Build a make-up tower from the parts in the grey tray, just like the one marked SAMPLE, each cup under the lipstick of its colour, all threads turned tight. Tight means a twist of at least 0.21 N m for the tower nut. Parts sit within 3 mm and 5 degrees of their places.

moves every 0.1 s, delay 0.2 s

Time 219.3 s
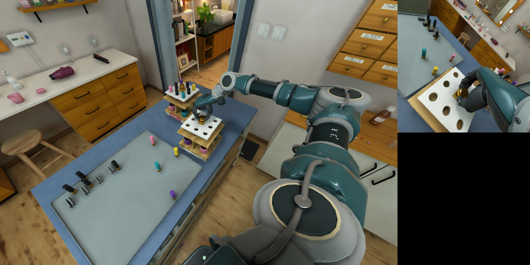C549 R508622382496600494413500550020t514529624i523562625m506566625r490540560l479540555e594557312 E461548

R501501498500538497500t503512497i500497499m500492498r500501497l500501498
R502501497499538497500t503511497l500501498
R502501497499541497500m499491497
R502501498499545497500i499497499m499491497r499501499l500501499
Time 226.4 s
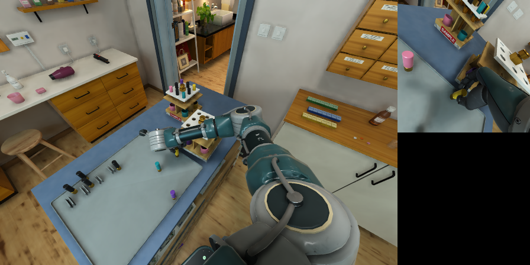C549 R474659362499600499546501589016t515531625i524560625m506561626r490540566l479539560e547583328 E461548

R501495497t502521492i499494497m499489495
R501487497t501520493i499493497m499488495r500500497l501500497
R500474498t501516495i499494498r500500497l501501497
R499462497t500512497i499495499m500490496r500500497e482488506
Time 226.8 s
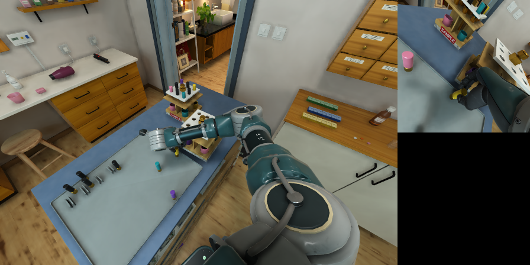C549 R475656362499600499546501589011t516534624i523560624m506561626r490540563l479539558e548582328 E461548

R500452497i499496499r500500497l500500498e483483507
R501447498r500500497l500500498e484482507
R503446501t500515495i499495498m500490496l500500498e487483506
R507446506t500517494i499494498m500489495r500501497l500501498e488481506
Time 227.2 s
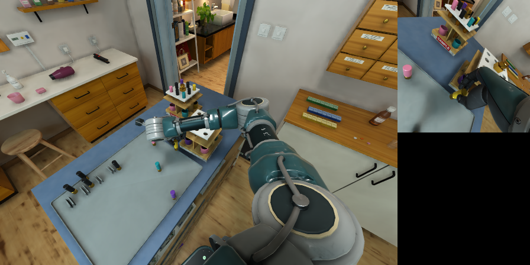C549 R475638362499600500546501589012t516533624i523559625m506561626r490540560l479540554e551575330 E461548

R512449512t500519493m499488495l500501498
R517453518t500516494i499495498m499489495
R521459525t499513496i499496499m499490496r499501499l500501498
R525465530500500500500
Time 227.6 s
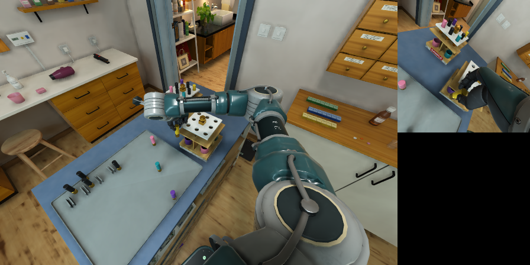C549 R480617369499600500546501589011t516534624i523559625m506561626r491541557l479541552e557565331 E461548

R527471533r499501499
R528476535r500502499e492490503
R529483536
R529490537
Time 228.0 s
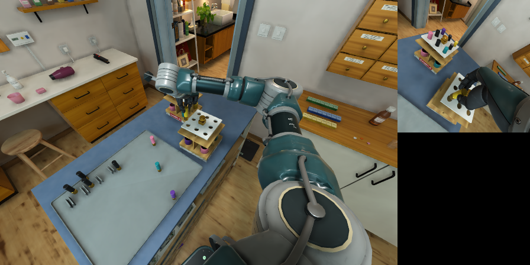C549 R492604384499600499547501588012t515533624i523559625m506561626r490542556l478542551e565559329 E461548

R523506529501499501500t500514495
R513524517t500516494i499495498m500489495
R504531505t500518494i499494498m500488495
R498525498t500519493i499493497
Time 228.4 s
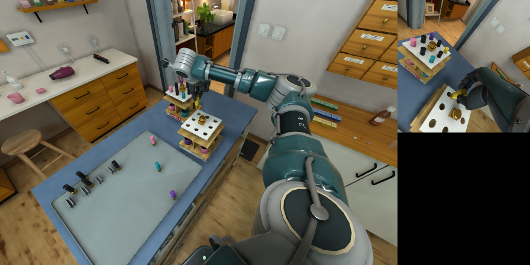C549 R503608399499600499548501588012t516533624i523559625m506561626r490543556l478542551e570559327 E461548

R496514494
Rt499513496i500497499m499490496
R494500491
hold
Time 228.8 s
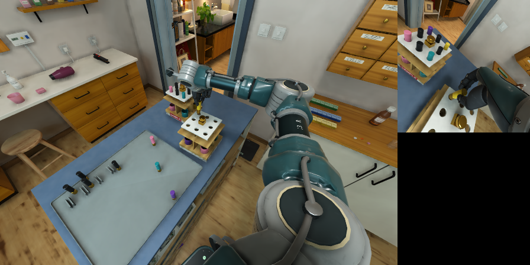C549 R504613400499600500548501587012t515533624i523559624m506561626r490543556l478542551e570561327 E461548

hold
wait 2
R492499491
hold
hold
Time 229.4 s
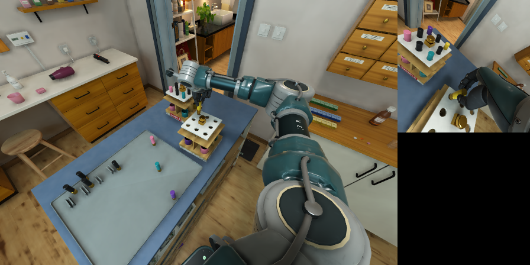C549 R504613400499600500548501587012t515533624i524559625m506561626r490543556l478542551e570561327 E461548

hold
hold
R493501491501497498500
R493504491502497496500
R492505491502497496500
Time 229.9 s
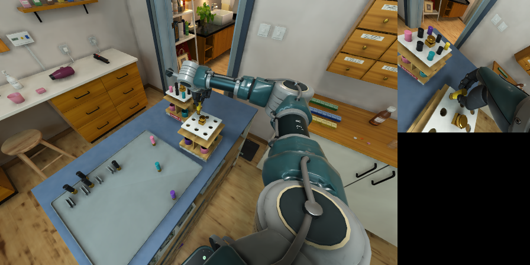C549 R504614399501600501548499587012t515533624i524559625m506561626r490543556l478542551e569561327 E461548

R492505492
R493506492
R494506491
R494505491
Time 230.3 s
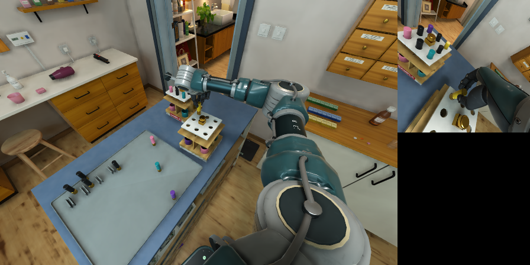C549 R504616400504600502548496587012t515533624i524559625m506561626r490543556l478542551e568562328 E461548

R493505491
R493505491
R493506491
R493505492
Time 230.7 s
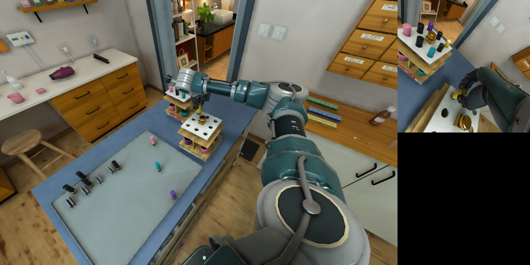C549 R504618399504600502548496587012t515533624i524559625m506561626r490543556l478542551e568563328 E461548

R493505491
R493505491
R493505491e467505510
R493505491
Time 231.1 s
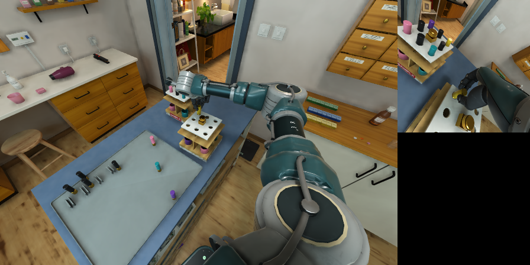C549 R504621399504600502548496587012t515533624i524559625m506561626r490543556l478542551e568564328 E461548

R493504492
R493506491
R493506491
R493505491
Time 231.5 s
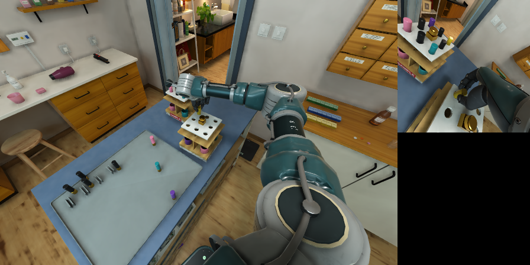C549 R503623400504600502548496587012t515533624i524559625m506561626r490543556l478542551e567564328 E461548

R493505491
hold
Ri499495498m500489495
R493500491t500516495i499494498m500488495
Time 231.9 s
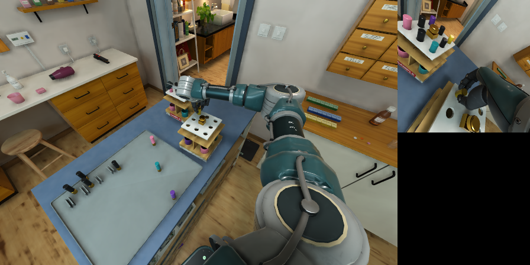C549 R504625400504600503549496587012t515533624i524559625m506561626r490543556l478542551e567564328 E461548

hold
hold
hold
hold
hold
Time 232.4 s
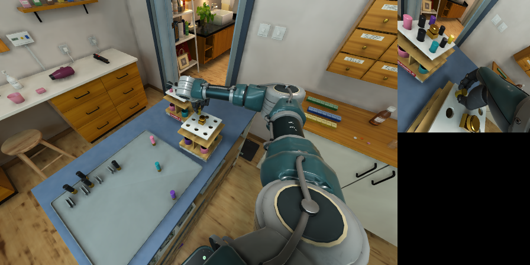C549 R504625400504600502548496587011t515533624i524558624m506561626r490543556l478542551e567564328 E461548

R492499491t500510497i499497499m500493497
R492498491t500502500i500499500m500499500
Rt500499500i500501500m500501500
Rt500499500i500502500m500501500
Rt500498500i500502500m500502500
Rt500498500i500503500m500502500
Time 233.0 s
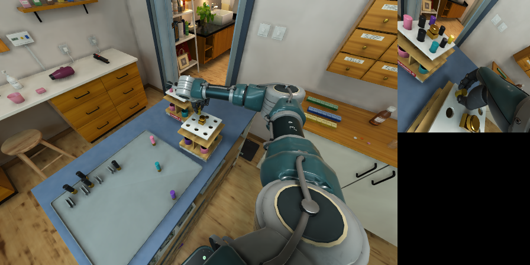C549 R503624400504600502548496587015t515531625i524560625m506563626r490543556l478542551e567564328 E461548

Rt500493500i500508500m500508499r500498502l500499502
Rm500507499r500499504l500499503
R494500491i500506501m500504499r500498507l501498506
Rl500500504
